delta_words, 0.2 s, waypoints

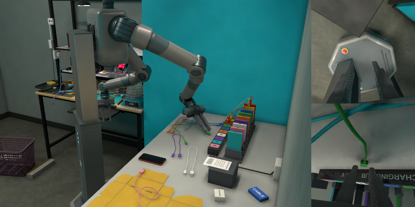R 310 754 1591, 45 56 -70, 84 0 55, 25. L -369 869 1995, 6 97 -23, 97 0 26, 40. Base. Camera 1605, 0 35 94, 100 0 0

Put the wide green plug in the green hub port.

R right 2 down 15 near 6 ccw 1 L right 0 B500500500
